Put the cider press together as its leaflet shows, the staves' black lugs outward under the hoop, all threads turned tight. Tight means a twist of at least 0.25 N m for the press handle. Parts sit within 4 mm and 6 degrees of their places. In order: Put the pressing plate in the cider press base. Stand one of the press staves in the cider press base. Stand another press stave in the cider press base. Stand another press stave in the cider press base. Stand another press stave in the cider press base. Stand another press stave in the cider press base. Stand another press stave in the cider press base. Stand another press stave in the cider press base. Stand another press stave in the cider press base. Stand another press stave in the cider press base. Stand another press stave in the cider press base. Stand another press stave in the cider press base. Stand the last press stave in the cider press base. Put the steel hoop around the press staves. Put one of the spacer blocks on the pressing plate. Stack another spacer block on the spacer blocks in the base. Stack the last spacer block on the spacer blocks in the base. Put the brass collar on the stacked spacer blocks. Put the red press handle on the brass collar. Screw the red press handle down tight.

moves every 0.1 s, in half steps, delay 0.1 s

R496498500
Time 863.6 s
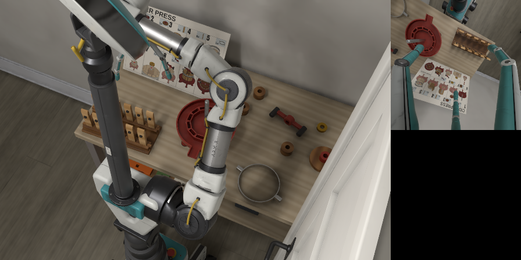C560 R458803487500600500412500548175t500404700i583548700m417548700e523748424

B498503503
B491512511
B482524522
B474535532
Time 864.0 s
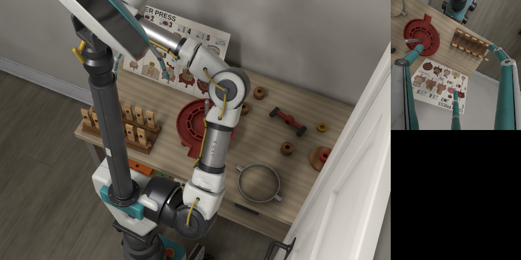C560 R454803486499600500411499546175t500404700i583548700m417548700e520748425

B468543539
B464547544
B462548546
B463546545
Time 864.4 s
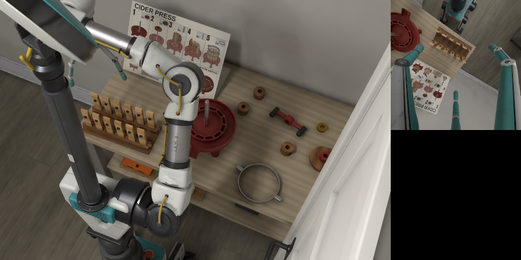C560 R415803482500600500406500535175t500404700i583548700m417548700e490749429

B467541540
B473533533
R512498497 B481523523
B490512513
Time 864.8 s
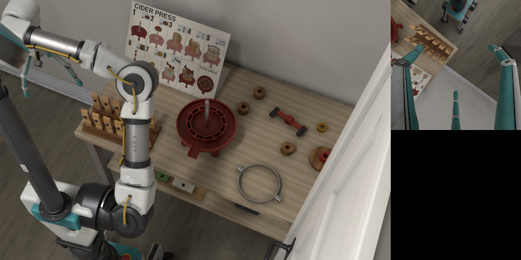C560 R382803474501600500403501525175t500404700i583548700m417548700e464748429

hold
hold
hold
hold
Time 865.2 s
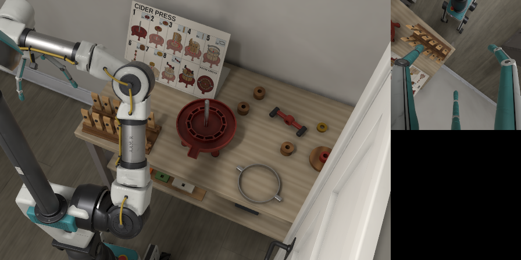C560 R381803472500600500403500523175t500404700i583548700m417548700e461748428

hold
hold
hold
hold
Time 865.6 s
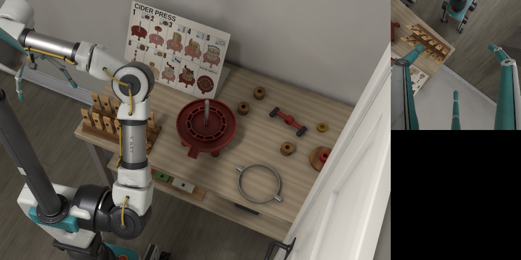C560 R380803472500600500403500523175t500404700i583548700m417548700e459748429

hold
R522504495500504500500t500503500i497499500m503499500
R550508493500508500500t500509500i492496500m508496500
R589516489500512500500t500512500i490494500m510494500e589502483
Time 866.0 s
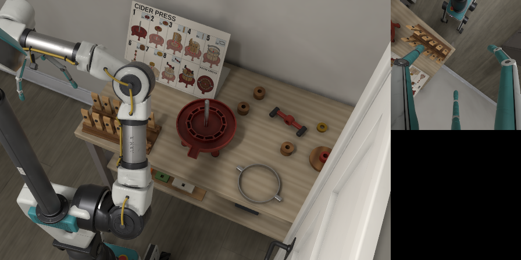C560 R382804472500600500403500525174t500406700i581547700m419547700e460748429

R617520485500516500500t500511500i491494500m509494500e610502474
R637522482500518498500t500511500i491494500m509494500e624506465
R645524480500520498500t500511500i491495500m509495500e629514459
R647526482500520498500t500511500i490495500m509495500e627520453
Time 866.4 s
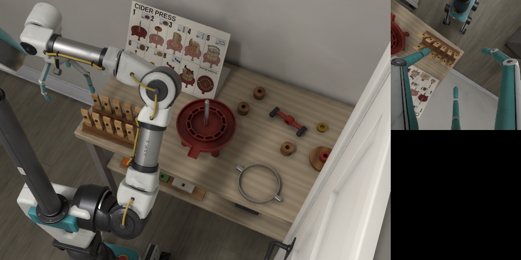C560 R402807470500600500406500533142t500423700i567539700m433539700e477748425

R647526482500520498500t500511500i490495500m510495500e623526449
R647526482500520498500t500511500i490494500m510495500e617530445
R645526482500520498500t500511500i491494500m510494500e612536442
R645526482500520498500t500511500i490494500m510494500e606540438
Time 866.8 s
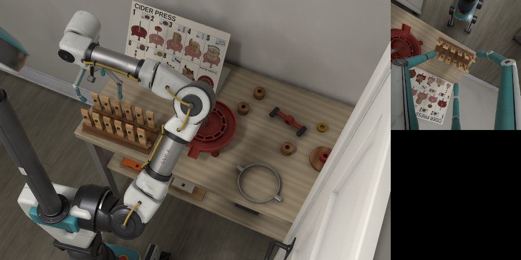C560 R425811468500600501410500543116t500436700i556533700m444533700e499752416

R645526482500520498500t500511500i490494500m510494500e600544436
R645526482500520498500t500505500i494497500m506497500e596550433
R645526482498522496500t500519497i476486496m524486496e590552431
R645526482500522496500t500502500i498499500m502499500e584556429
